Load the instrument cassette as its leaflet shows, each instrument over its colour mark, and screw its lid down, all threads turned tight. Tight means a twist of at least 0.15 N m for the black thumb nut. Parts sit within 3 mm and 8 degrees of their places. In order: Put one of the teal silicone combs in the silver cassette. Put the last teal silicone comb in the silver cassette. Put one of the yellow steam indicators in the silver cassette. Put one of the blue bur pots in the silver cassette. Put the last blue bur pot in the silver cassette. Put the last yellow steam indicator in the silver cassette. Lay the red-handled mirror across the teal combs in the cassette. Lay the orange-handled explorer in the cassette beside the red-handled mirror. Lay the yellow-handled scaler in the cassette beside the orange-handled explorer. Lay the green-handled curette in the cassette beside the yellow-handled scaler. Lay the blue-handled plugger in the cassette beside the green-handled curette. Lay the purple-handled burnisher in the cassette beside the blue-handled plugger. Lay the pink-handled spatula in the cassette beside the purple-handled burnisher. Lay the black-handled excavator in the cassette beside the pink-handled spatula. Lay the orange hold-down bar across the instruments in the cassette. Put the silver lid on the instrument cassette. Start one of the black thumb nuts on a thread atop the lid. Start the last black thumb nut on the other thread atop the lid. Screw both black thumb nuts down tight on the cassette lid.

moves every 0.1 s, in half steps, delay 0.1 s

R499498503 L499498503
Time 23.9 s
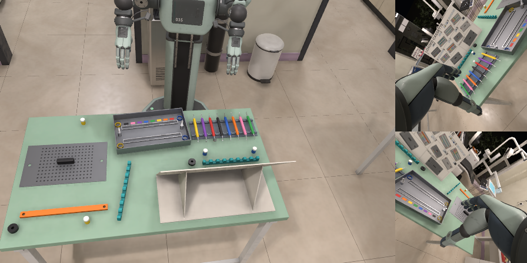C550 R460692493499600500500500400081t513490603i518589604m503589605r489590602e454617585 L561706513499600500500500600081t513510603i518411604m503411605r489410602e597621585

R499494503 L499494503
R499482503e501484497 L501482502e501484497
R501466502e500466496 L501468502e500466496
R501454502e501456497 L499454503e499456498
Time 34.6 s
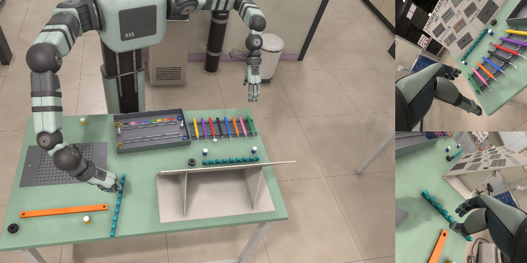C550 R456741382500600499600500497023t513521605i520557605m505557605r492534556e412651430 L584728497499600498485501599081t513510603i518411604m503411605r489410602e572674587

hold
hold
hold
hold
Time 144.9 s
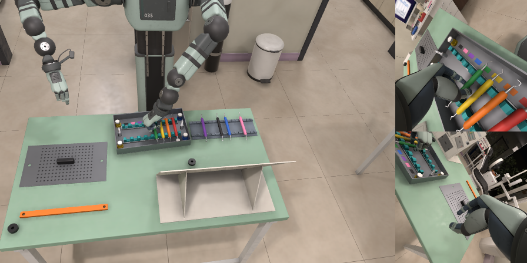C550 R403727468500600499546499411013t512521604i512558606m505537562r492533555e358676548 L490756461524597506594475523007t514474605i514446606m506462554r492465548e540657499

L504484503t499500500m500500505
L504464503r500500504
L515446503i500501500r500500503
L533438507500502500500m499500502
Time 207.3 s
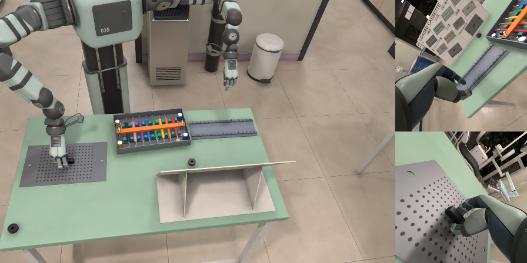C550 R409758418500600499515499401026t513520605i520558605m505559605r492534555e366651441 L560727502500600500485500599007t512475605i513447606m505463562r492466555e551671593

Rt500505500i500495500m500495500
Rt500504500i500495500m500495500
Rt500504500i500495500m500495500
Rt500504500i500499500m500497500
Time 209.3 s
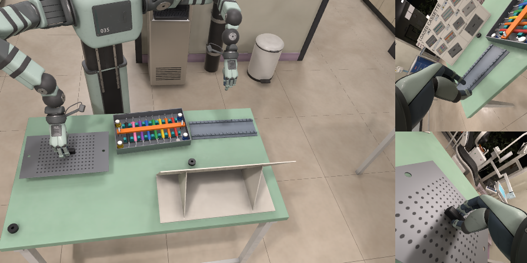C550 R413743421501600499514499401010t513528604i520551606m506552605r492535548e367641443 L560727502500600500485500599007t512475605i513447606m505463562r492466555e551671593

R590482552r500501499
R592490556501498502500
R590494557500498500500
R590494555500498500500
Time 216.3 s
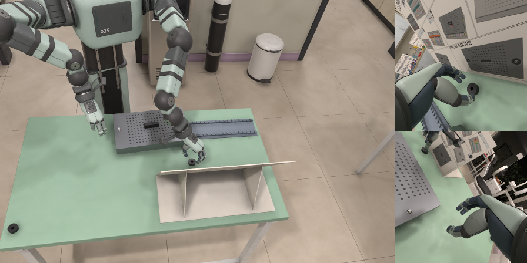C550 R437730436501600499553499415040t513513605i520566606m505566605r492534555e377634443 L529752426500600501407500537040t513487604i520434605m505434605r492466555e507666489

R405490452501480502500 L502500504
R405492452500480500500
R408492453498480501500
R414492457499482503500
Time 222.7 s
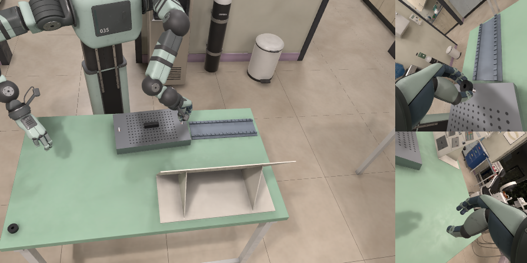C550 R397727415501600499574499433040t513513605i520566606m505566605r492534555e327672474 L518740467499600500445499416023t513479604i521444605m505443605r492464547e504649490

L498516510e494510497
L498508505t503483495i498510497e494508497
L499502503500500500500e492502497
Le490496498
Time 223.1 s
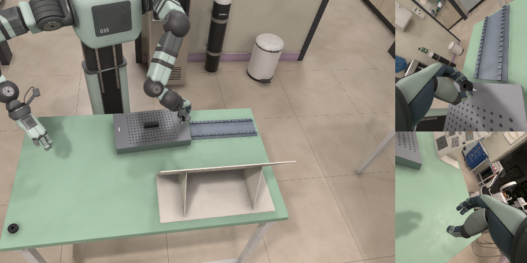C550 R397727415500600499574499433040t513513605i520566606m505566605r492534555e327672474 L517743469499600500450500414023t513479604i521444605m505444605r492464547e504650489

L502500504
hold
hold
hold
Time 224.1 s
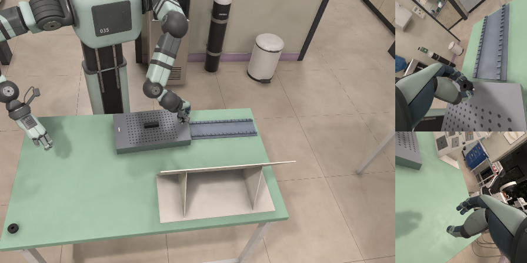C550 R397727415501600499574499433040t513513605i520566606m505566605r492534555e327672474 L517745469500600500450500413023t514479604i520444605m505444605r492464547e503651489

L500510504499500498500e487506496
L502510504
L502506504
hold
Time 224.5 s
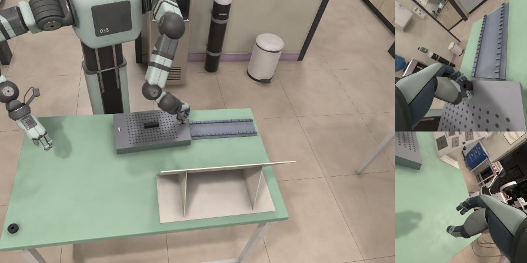C550 R397727415501600499574499433040t513513605i520566606m505566605r492534555e327672474 L517747469501600500450501414023t514479604i520444605m505444605r492464547e500651488

Lt500482495m500507498
hold
R500498500
R497502486500504500500
R492506468500512500500
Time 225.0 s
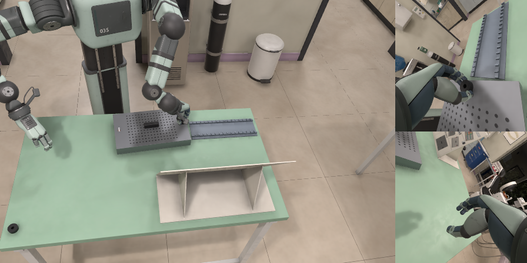C550 R397727415501600499574499433040t513513605i520566606m505566605r492534555e327672474 L517747469501600500450501414023t514479604i520444605m505444605r492464547e500652488

R489510445500520500500
R485514424498526501500
R481516411498530501500
R480518405500532500500
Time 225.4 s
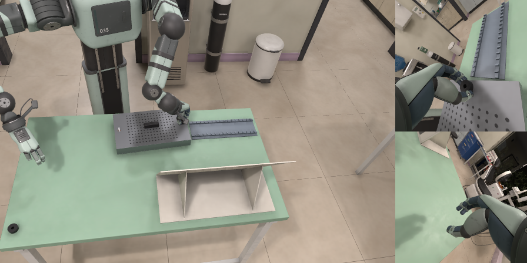C550 R394730401500600499563499422040t513513605i520566606m505566605r492534555e330661467 L517747469502600500450501414023t514479604i520444605m505444605r492464547e500652488

R480520402500532500500e570454434
R482520401498532501500
R480518402498534501500
R479518400497534499500
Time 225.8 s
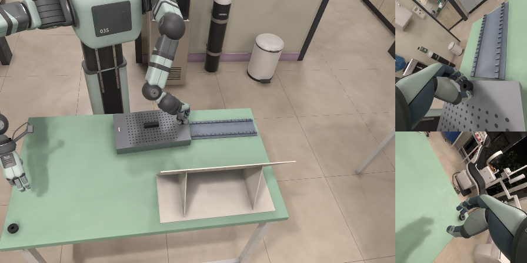C550 R389735377499600500540500408040t513513605i520566606m505566605r492534555e348649451 L517747469501600500450501414023t514479604i520444605m505444605r492464547e501652488

R480522402497534499500
R482530405498532501500
R485542424500526500500
R490554446499518498500
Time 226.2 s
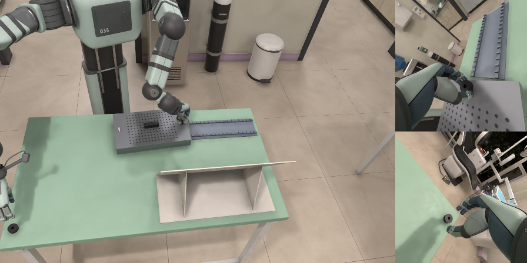C550 R386740358500600500520500402040t513513605i520566606m505566605r492534555e361654442 L517747469501600500450501414023t514479604i520444605m505444605r492464547e501652488

R493550474497512499500
R496540493498506501500 Lt499482494
R498524501
R500510504
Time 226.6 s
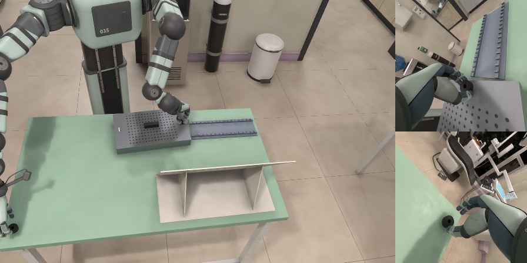C550 R385751352500600500513500401040t513513605i520566606m505566605r492534555e372666438 L517747469501600500450501413023t513479604i520444605m505444605r492464547e501651488

hold
R500498504
hold
hold
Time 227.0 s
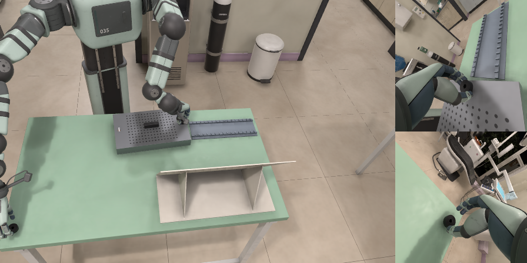C550 R385752352500600500513500401040t513513605i520566606m505566605r492534555e373667438 L517747469501600500450501413023t513479604i520444605m505444605r492464547e501651488

hold
hold
hold
R500496509 Lt501482495
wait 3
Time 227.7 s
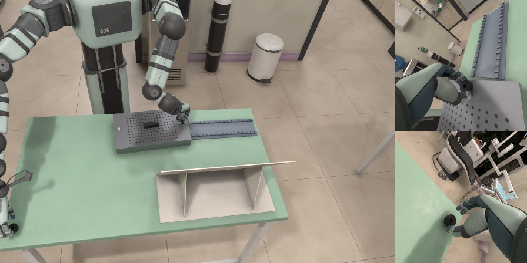C550 R385752352500600500513500401040t513513605i520566606m505566605r492534555e372667438 L517747469501600500450501414023t513479604i520444605m506444605r492464547e501651488

R498506505
R497516508
R499520507
R500520504
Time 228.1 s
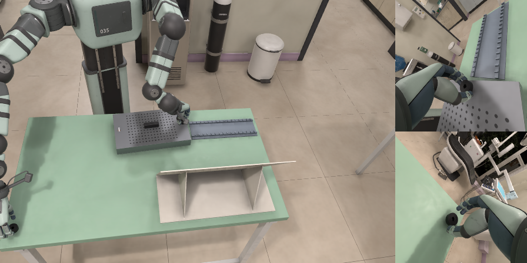C550 R384754353500600500513500401040t513513605i520566606m505566605r492534555e372668438 L517747469501600500450501414023t513479604i520444605m506444605r492464547e501651488

R502516504
R502510504
hold
hold
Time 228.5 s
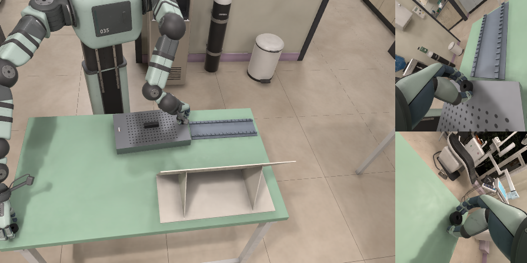C550 R384758353500600500513500401040t513513605i520566606m505566605r492534555e374672438 L517747469501600500450501414023t513479604i520444605m506444605r492464547e501651488

hold
Rt499504500i500495500m500496500
Rt499506500i500494500m500495500
Ri500494500m500495500
Rt500505500i500493500m500495500
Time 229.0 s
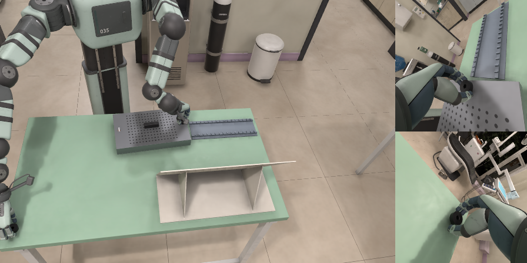C550 R384758353500600500513500401031t512517605i520560606m505561605r492534555e374672438 L517747469501600500450501414023t513479604i520444605m506444605r492464547e501651488

Rt500505500i500493500m500495500
Rt500505500i500493500m500495500
Rt500500499i499498500m500495500
Rt501504499i499496499m500499499
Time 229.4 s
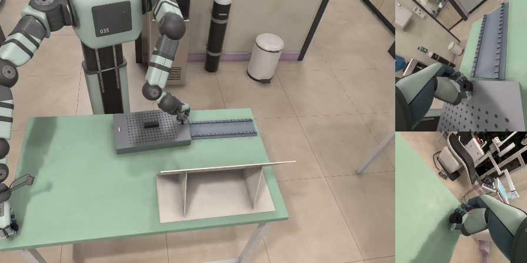C550 R384758352500600500513500401025t512519605i521556606m505557606r492534555e374672438 L517747469501600500450501414023t513479604i520444605m506444605r492464547e501651488

Rt501512497i499493498m500496498r500500499
Rt502520495i499490497m500494497r500500497
R501486506
R501466506i498490497 Lt502482495
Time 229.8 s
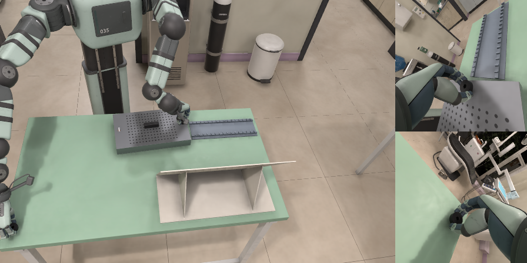C550 R384758353500600500513500401022t512520604i521555606m505556605r492534553e374672438 L517747469501600500450501414023t513479604i520444605m506444605r492464547e501651488

R504444512499496498500m500493498r500500498
R511428521500488500500r500500498
R521428536500480500500
R530444550500470500500t503518495i498489496r500500498e456452516
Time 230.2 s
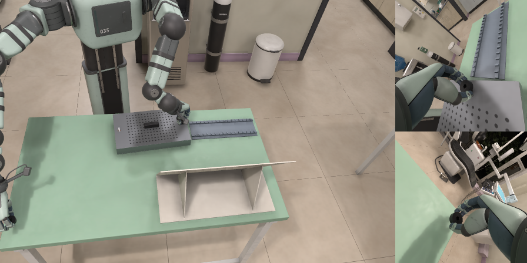C550 R386746355500600499519499402022t512521604i521555606m505556605r492534551e369662439 L517747469501600500450501414023t513479604i520444605m506444605r492464547e501651488

R534464557500464500500t503519495m500492497r500500498e458466520
R537478558500462500500e470476516
R539488557502462499500r500501498e479486511
R539492557502462499500t503520494
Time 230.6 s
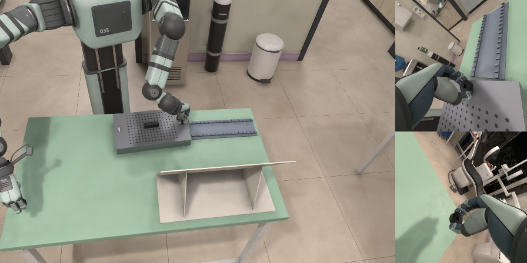C550 R394739368501600499547499412022t512520604i521554606m506556605r492534549e358652444 L517747469501600500450501414023t513479604i520444605m506444605r492464547e501652488

R537494558500462500500
R537496558500462500500
R537498558500464500500r500501499
R539496557500464500500
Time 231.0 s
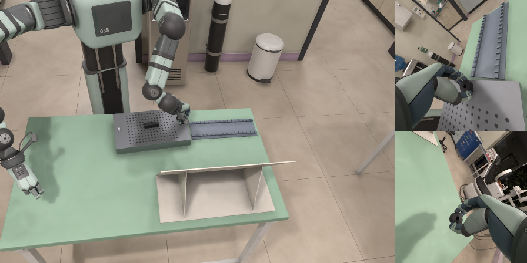C550 R401739378501600499567499426022t512521604i521555606m506556605r492535548e355650446 L517747469501600500450501414023t513479604i520444605m506444605r492464547e501652488

R539496557500462500500
R536496556500462500500
R536496556500462500500
R537496558500462500500
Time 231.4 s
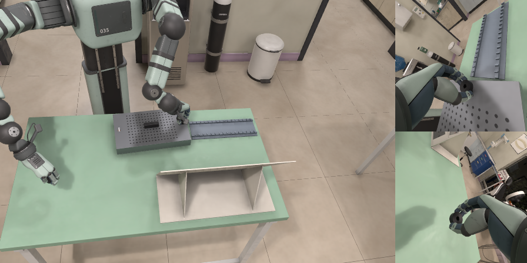C550 R410739391500600499587499450022t512521604i521555606m506556605r492536547e354647447 L517747469501600500450501414023t513479604i520444605m506444605r492464547e500652488

R539496557500462500500e507498496
R537498558500462500500
R537498558500464500500
R539496557500464500500
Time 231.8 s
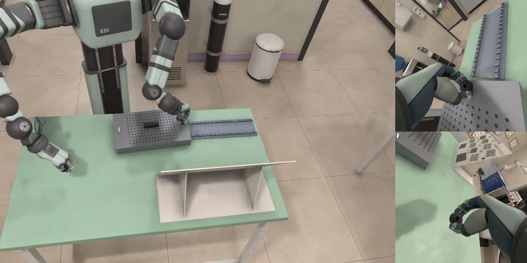C550 R417739401501600499596499473022t512521604i521555606m506556605r492536547e354647447 L517747469501600500450501414023t513479604i520444605m506444605r492464547e500652488

R539496557500462500500
R536496556500462500500
R537496558500462500500
R536496556500464500500
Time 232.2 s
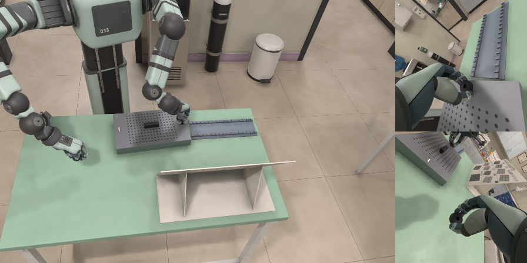C550 R425738412501600499600499501022t512521604i521555606m506556605r492536547e359644445 L517747469501600500450501414023t513479604i520444605m506444605r492464547e500652488

R537496558500462500500
R537496558500462500500
R539498557500462500500t503517496i498490498m499494498
R539498557500462500500
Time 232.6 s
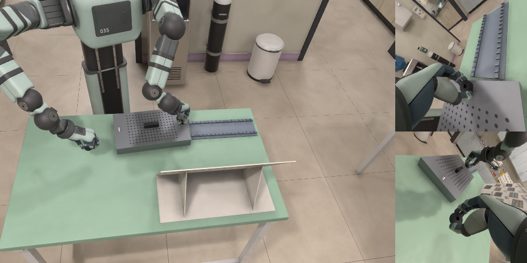C550 R434738425501600499595500532022t512521604i521555606m505556605r492536547e368641443 L517747469501600500450501414023t513479604i520444605m506444605r492464547e500652488

R537496558500464500500i498490497
R537496558500464500500
R537498558500462500500e549498490
R538498555500462500500e552500491
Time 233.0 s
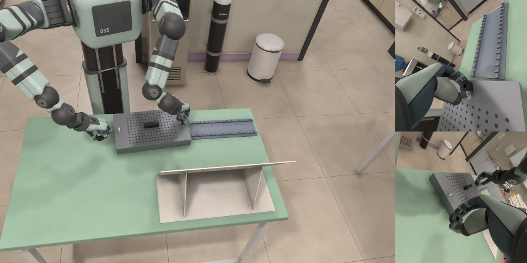C550 R441738436501600499584500554022t513521605i520555606m505556605r492536547e375639441 L517747469501600500450501414023t513479604i520444605m506444605r492464547e500652488

R538498555500462500500
R537500558500462500500
R536502556500464500500
R533506550500468500500
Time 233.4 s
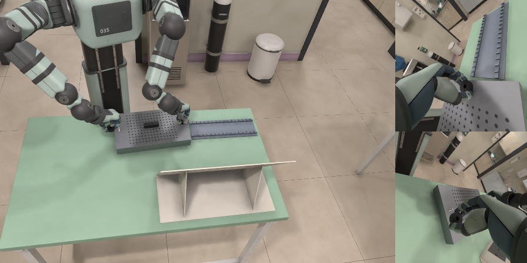C550 R449738447501600499566500575022t513521605i520555606m505556605r492536547e387638440 L517747469501600500450501414023t513479604i520444605m506444605r492464547e500652488

R526510541500474500500
R517516527500484500500t501517495
R510518515500492500500
R504512507
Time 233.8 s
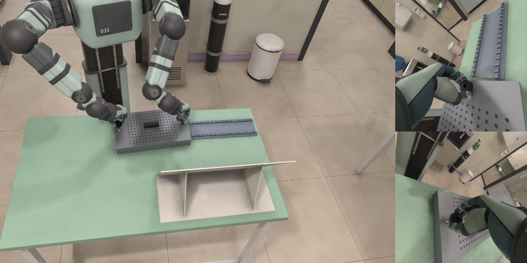C550 R454741454501600500553500585022t513521605i520555606m505556605r492536547e397638440 L517747469501600500450501414023t513479604i520444605m506444605r492464547e500652488

R501504502
hold
R499500503
hold
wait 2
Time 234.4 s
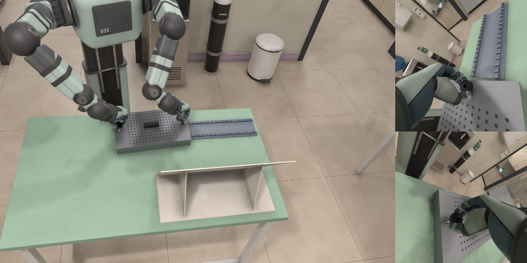C550 R454742454501600500552500585022t512521605i520555606m505556605r492536547e399640439 L517747469501600500450501414023t513479604i520444605m506444605r492464547e500651488

hold
hold
R500500500
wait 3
R502502504
R500506504
